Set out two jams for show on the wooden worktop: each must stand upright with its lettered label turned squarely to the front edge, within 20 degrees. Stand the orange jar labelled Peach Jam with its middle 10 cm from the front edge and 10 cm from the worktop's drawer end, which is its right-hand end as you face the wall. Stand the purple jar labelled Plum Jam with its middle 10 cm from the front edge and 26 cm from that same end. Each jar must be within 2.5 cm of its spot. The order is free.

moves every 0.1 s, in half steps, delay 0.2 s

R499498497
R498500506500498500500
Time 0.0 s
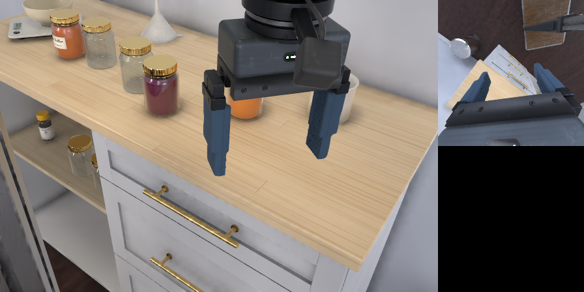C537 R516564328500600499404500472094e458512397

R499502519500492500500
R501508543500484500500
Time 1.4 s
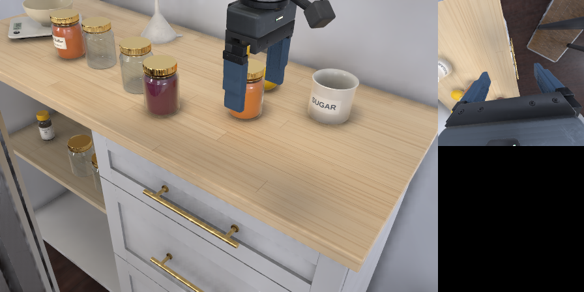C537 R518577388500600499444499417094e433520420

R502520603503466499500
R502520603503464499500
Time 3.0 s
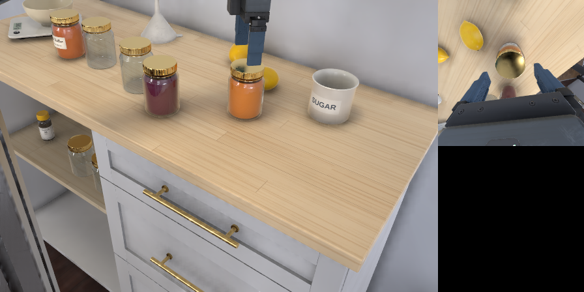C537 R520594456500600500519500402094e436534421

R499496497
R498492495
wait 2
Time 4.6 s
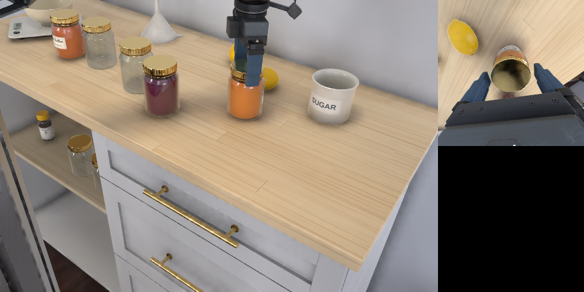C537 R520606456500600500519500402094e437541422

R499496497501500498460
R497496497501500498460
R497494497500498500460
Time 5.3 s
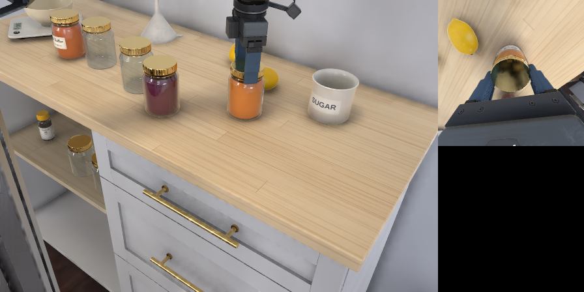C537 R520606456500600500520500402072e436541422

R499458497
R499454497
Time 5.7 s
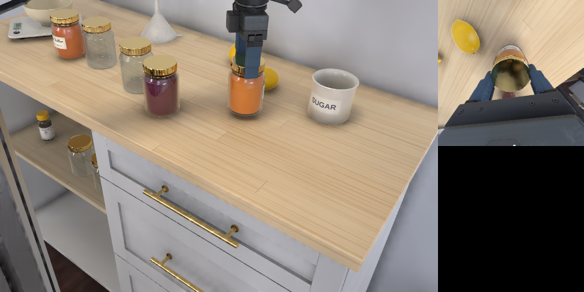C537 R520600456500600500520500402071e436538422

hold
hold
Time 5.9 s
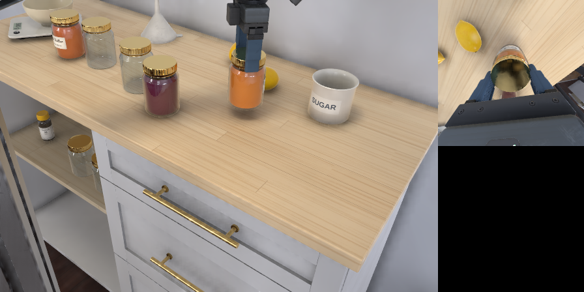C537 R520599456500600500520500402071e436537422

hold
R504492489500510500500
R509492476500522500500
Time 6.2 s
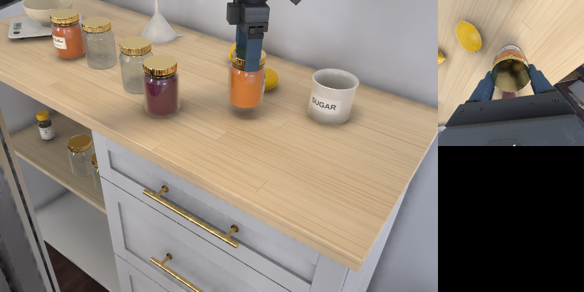C537 R520599456500600500520500402071e436537422

R518492458500538500500
R524492447500554500500
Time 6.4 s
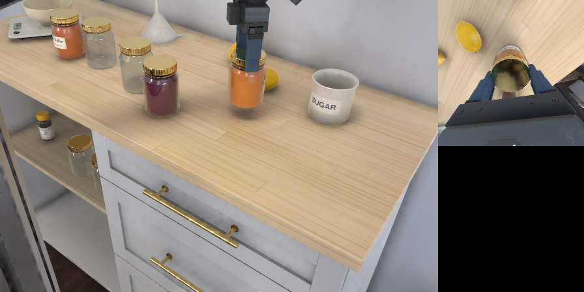C537 R521599454500600500512500401071e437537422

R533492435500566500500
R536494428500572500500
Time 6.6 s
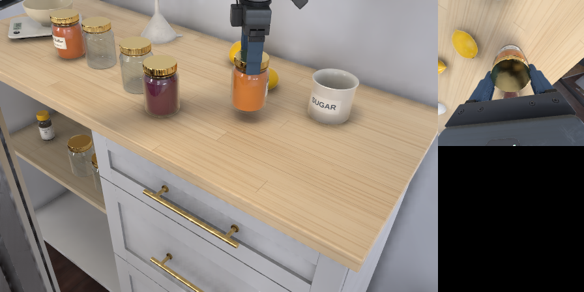C537 R523599450500600500499500400071e438537421

R535494424499574497500
R535494425498574499500
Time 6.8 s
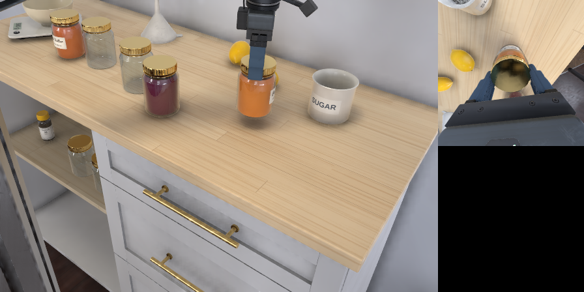C537 R527599444499600500474500404071e440537420

R536492426500574500500
R537492424500574500500
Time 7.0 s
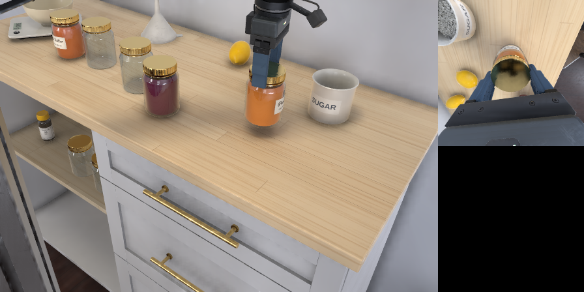C537 R531599434500600500442500418071e442537418

R534492427500574500500
R534492427500574500500
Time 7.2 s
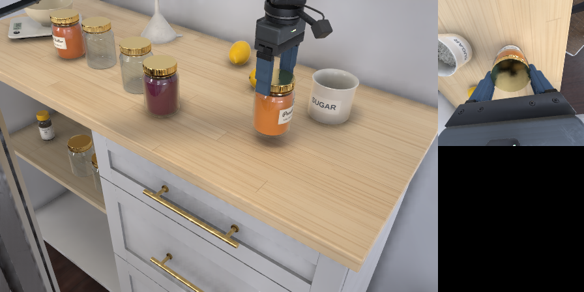C537 R534599428500600500427500432071e445537416

R536492426500574500500
R536494426498574499500
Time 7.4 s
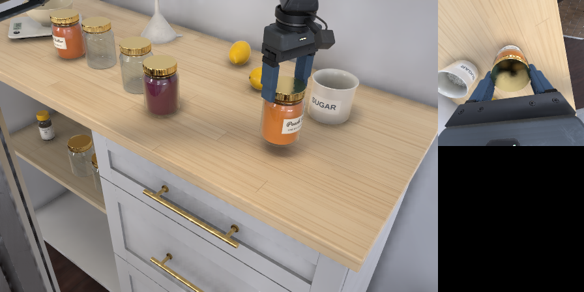C537 R539599418500600500408500461071e449538414

R536494426498574499500
R534492427500574500500
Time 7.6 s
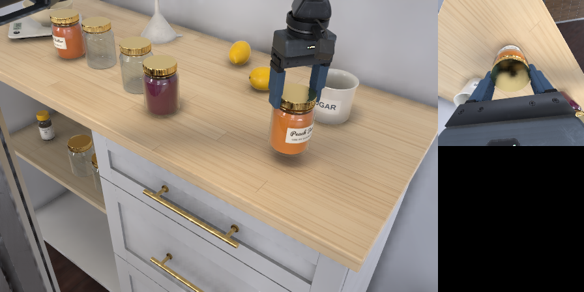C537 R542600413500600500402500480071e453538411

R535492425501574498500
R536494428501574498500
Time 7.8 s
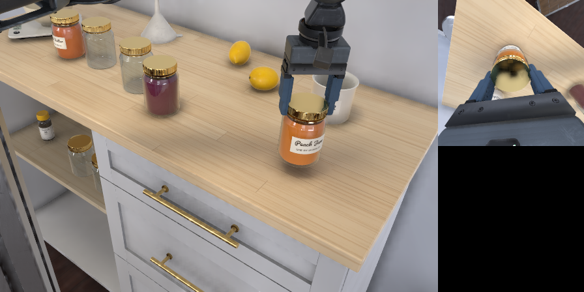C537 R546600405500600500400500508071e457539407

R534496432500570500500
R530500439500562500500
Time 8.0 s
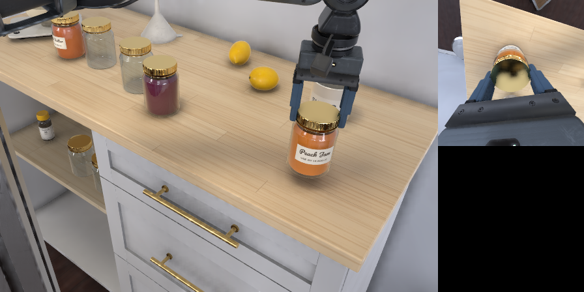C537 R551600396500600500409500541071e460539404

R519512456500544500500
R510520474500526500500
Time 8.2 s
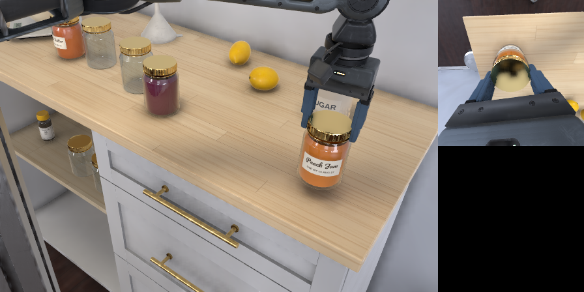C537 R553600390500600500418500557071e464540400

R505520487
R500512494
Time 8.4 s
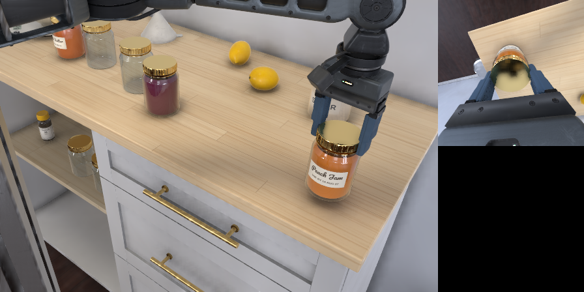C537 R555603386500600500427500568071e466542398

R499504497500500500500
R498496499
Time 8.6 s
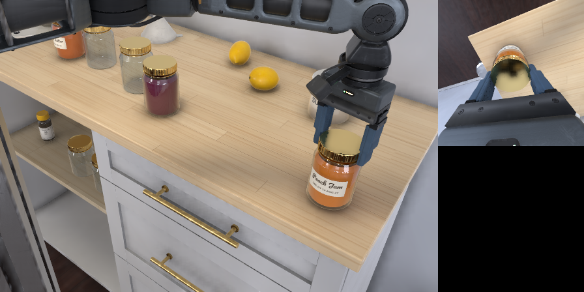C537 R556606385500600500429500570071e466543398

hold
hold
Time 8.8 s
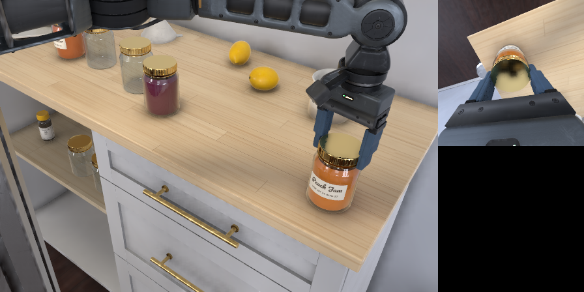C537 R556606386500600500429500570071e466543398

R499492497
hold
hold
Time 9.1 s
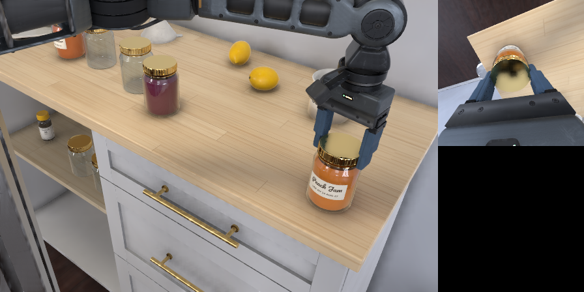C537 R556606386500600500429500570071e466543398

hold
R499496497500500500523
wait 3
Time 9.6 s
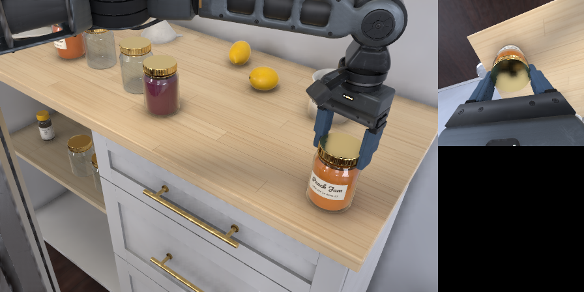C537 R556606386500600500429500570071e466543398

hold
hold
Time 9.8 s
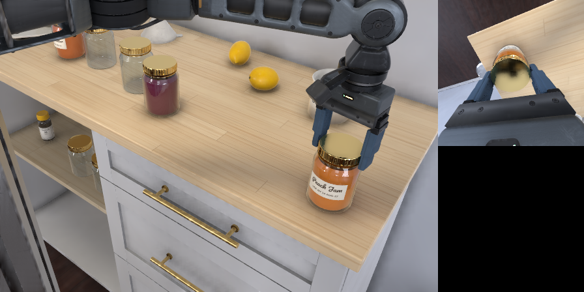C537 R556606386500600500429500570086e466543397

R497492497
R497482497
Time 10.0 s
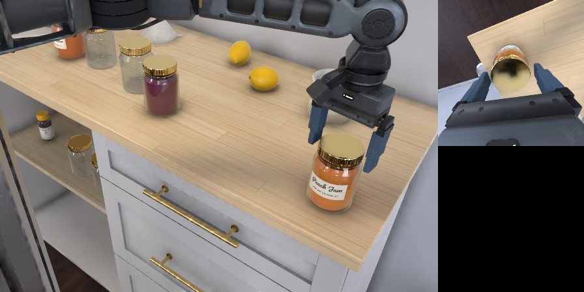C537 R556606386500600500429500570094e466543397

R496464499
R496444500
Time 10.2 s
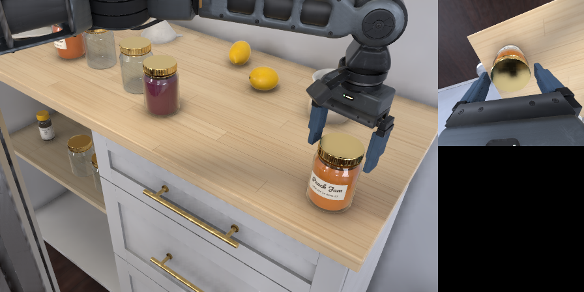C537 R556605386500600500429500570094e466542398

R484434509
R462442526500496500500
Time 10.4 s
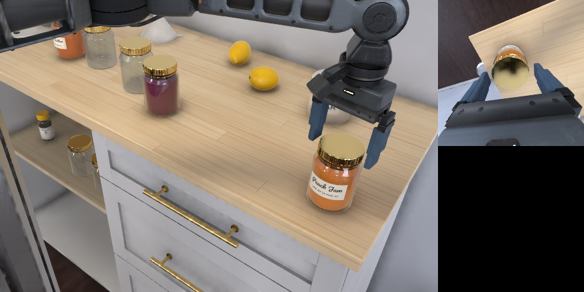C537 R555601386500600500429500570094e466540398

R443458545500494500500
R429476559500494500500
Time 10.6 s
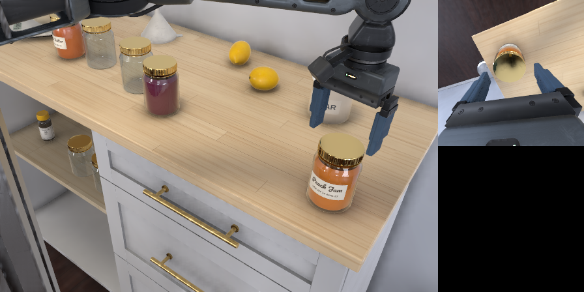C537 R553595387500600500429500570094e462536401

R420490564500494500500
R417496567500492500500
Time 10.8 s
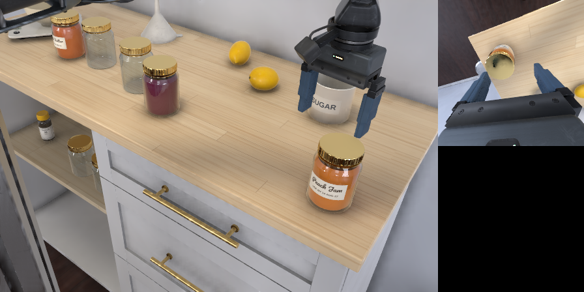C537 R547591393500600500427500568094e455534408

R418498565500492500500
R418498565499492502500
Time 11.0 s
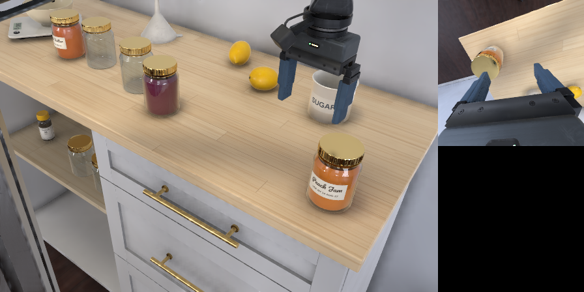C537 R536591403501600500425500566094e446533415

R418498565499492502500
R418496565500492500500
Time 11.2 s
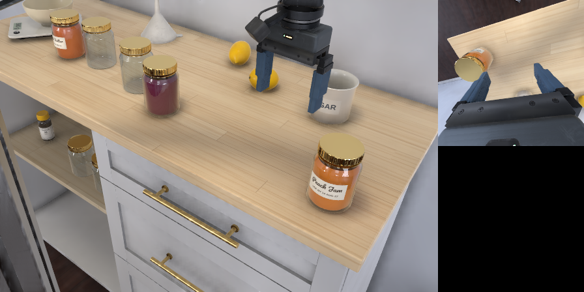C537 R528591410500600500423500563094e438533421

R418496565502492501500
R417498567501492503500
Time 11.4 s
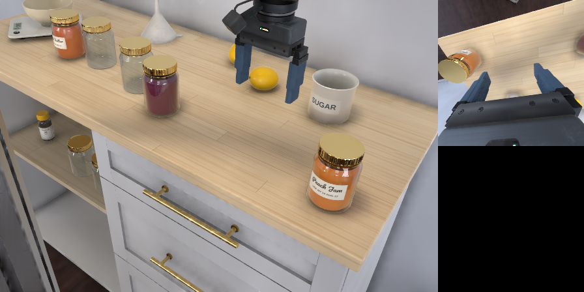C537 R521591415500600500421500562094e429533425

R418498565499492502500
R417498567500492500500
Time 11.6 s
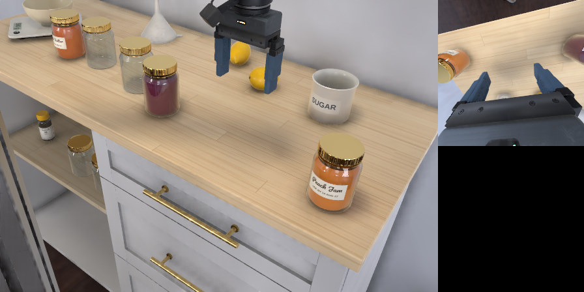C537 R513591423500600500419500559094e420532428

R420498566500494500500
R420500566500494500500
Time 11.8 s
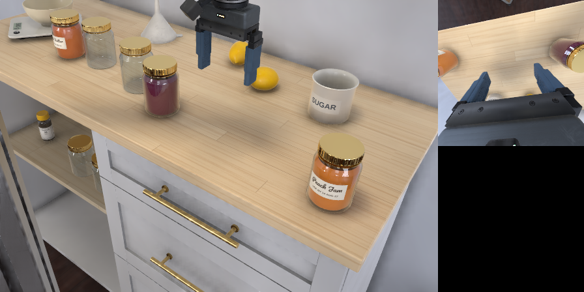C537 R502591432500600500417500556094e411532431

R420504566500492500500
R418508565500492500500
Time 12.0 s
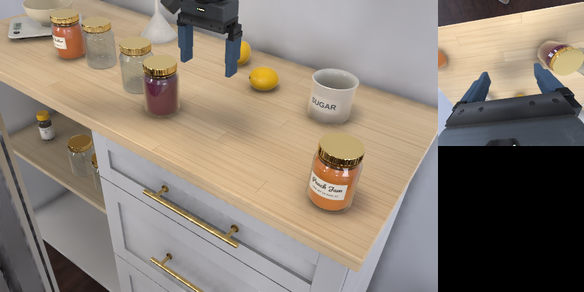C537 R496592438500600500417500555094e403533433

R423510563499492502500
R435512554500494500500
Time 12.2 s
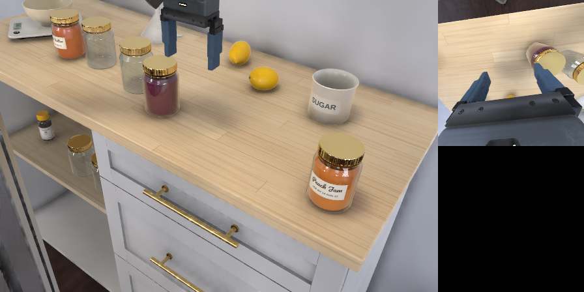C537 R487593445501600500415500553094e395533434

R448510542502494501500
R464508527
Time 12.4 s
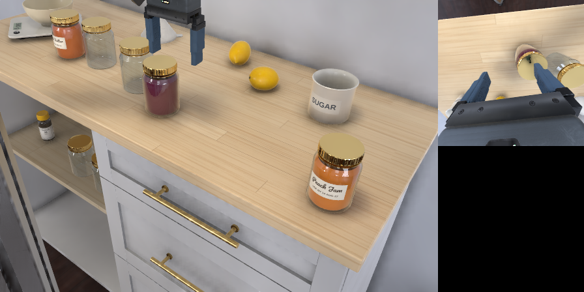C537 R478594453500600499413501550094e389534434

R480502514
R492500505
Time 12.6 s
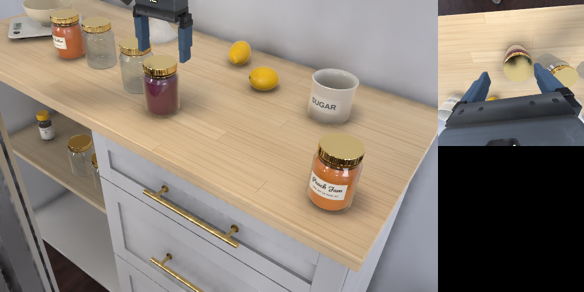C537 R474595456500600500413500549094e386535434

hold
hold
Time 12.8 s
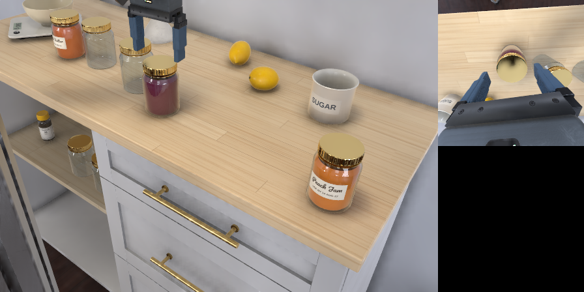C537 R472596458500600500413500548094e385535434

hold
hold
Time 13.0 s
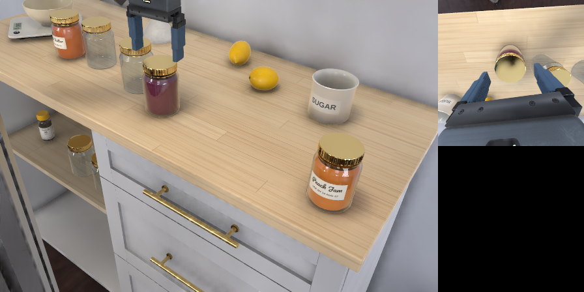C537 R472596458500600500413500548094e385535434

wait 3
R503506499
R504518500
R505528498
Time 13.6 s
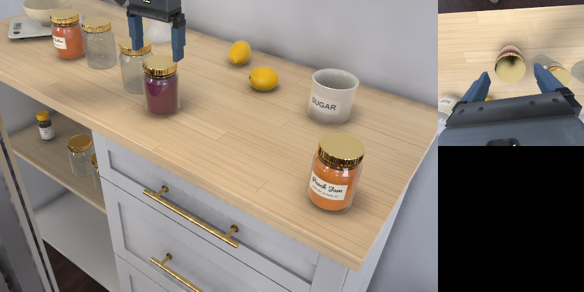C537 R472596458500600500413500548094e385536434

R503532497
R501528498
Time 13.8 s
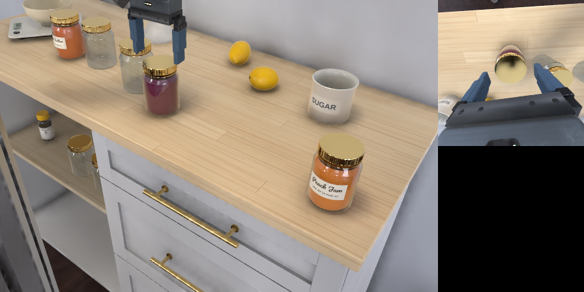C537 R473599458500600500413500549094e386537434

R501522498
R499512497
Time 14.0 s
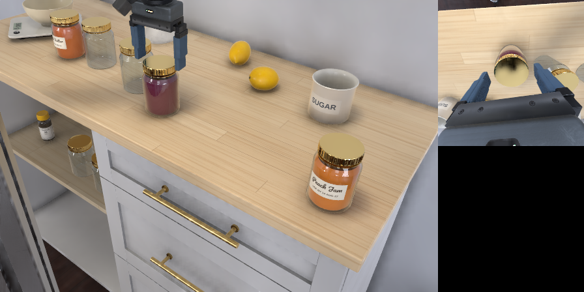C537 R473603458500600500413500548094e386539435

R499502497
hold
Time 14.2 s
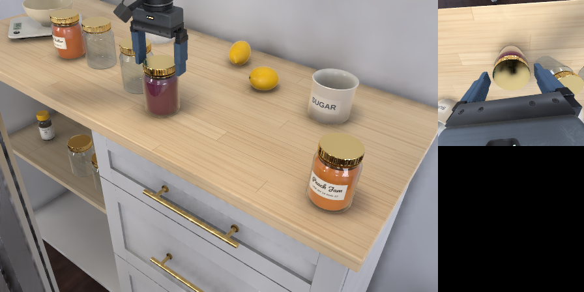C537 R473605458500600500413500548094e386540435

R499496497500500500460
R499496497500500500460
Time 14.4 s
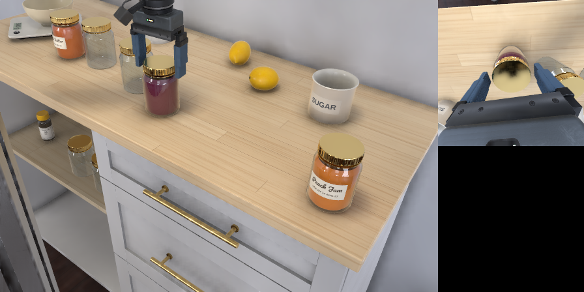C537 R473606458500600500413500548094e386540435

R501496498500500500460
R501496498
R499496497500500500460
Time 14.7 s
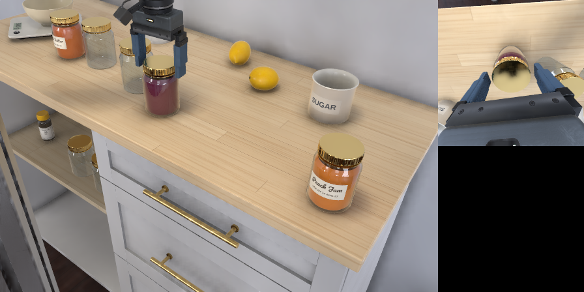C537 R473606458500600500413500548081e386540435

R499496497500500500460
R499496497500500500490
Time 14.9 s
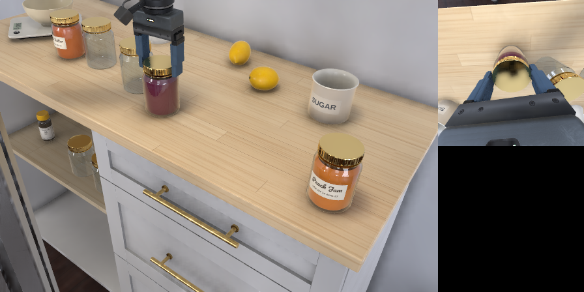C537 R473606458500600500413500548072e386540435

R499496497500500500490
R499494497500500500490
